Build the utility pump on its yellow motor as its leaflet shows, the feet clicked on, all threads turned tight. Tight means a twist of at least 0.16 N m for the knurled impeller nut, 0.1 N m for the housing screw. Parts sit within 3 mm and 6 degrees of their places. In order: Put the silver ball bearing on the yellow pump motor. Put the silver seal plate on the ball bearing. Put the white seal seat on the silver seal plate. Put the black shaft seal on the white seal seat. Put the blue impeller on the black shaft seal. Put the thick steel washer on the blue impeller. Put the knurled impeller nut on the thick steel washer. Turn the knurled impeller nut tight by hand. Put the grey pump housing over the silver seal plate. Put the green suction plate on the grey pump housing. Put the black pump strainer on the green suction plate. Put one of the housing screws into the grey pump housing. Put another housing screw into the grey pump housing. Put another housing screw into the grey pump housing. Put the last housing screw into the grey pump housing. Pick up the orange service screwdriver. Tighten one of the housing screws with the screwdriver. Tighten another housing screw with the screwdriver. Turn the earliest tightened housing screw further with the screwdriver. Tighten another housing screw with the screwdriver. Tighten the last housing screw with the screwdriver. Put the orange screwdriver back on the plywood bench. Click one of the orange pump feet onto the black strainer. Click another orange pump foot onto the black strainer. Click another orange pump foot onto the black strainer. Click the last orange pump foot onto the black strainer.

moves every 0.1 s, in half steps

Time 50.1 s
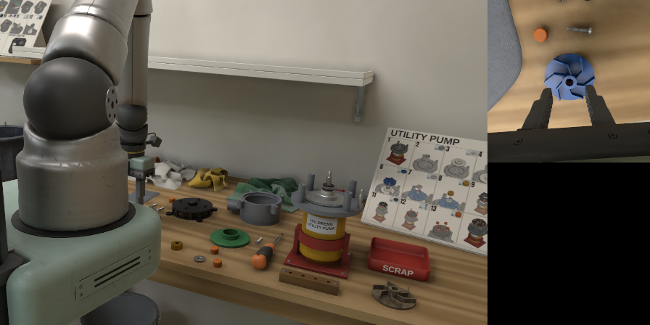C514 R435597501499600500590501457041e444456463

hold
R502514499
R502530499501498497500
R500538500
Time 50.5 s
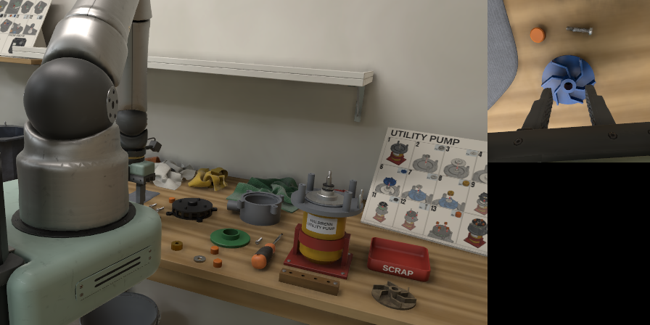C514 R435601500500600500591500457041e443458465

R499536498
R502530499
R500524500
hold
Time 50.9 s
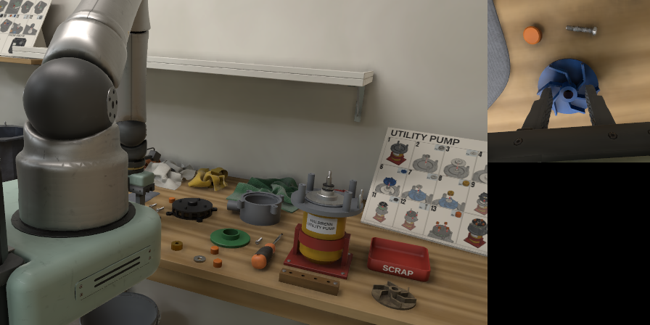C514 R435607500500600500590500457041e442463469

R500504500
hold
R500500500500500500460
hold
hold
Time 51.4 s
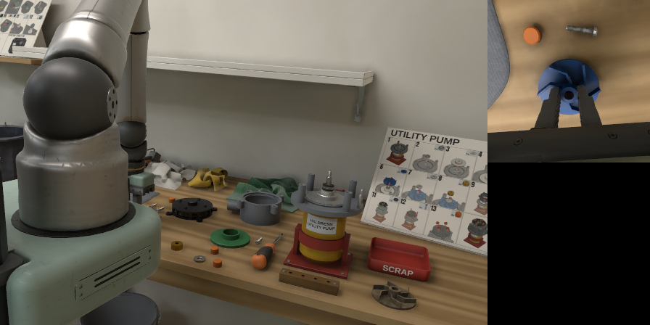C514 R435607500500600500590500457021e441464469

hold
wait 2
R504480498
R513456495
R541432488e545446457
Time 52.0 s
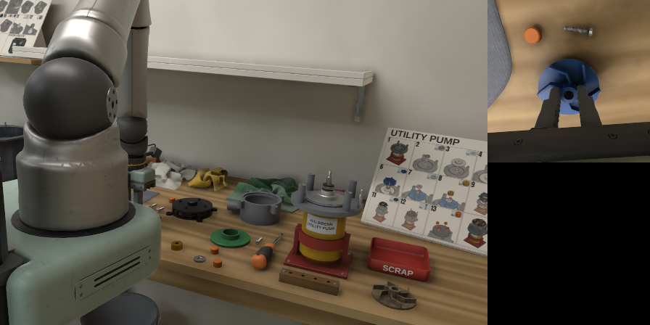C514 R437603500500600500590500457021e443460467

R570418480
R589414477
R595416474
R598418472
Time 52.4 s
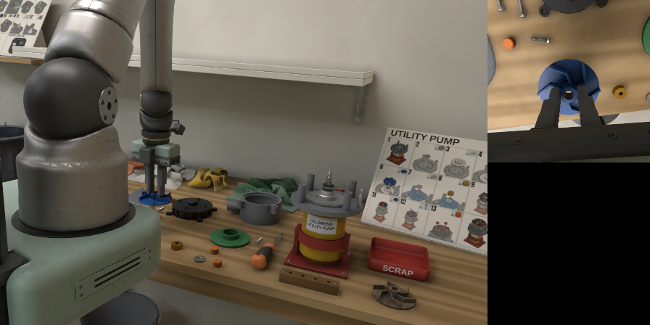C514 R452587496500600500590500457021e457446452

R600420471500502500500
R599422474
R599424474
R603424472
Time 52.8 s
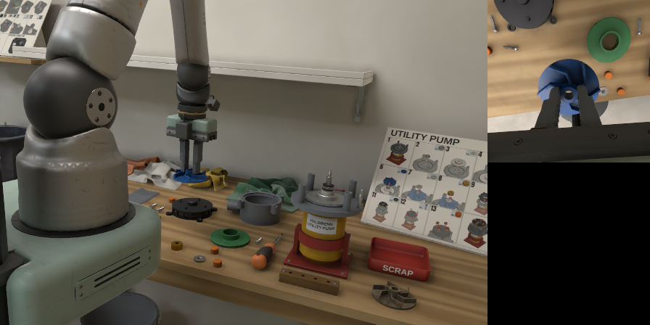C514 R476567489500600501590500457021e466436434

R603424472
R603424472499502498500
R603426472
R605428473
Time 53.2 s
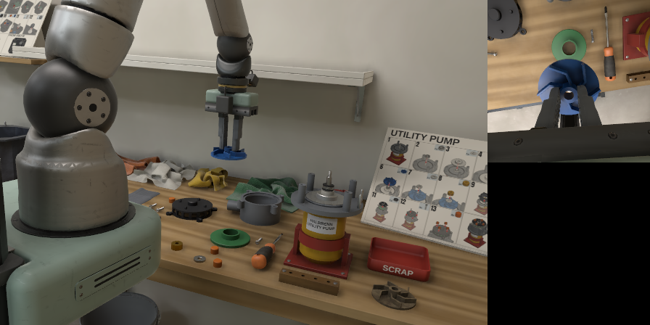C514 R499550482501600500590499456021e469431421

R607432472500502500500
R609436471
R612440469
R616452467
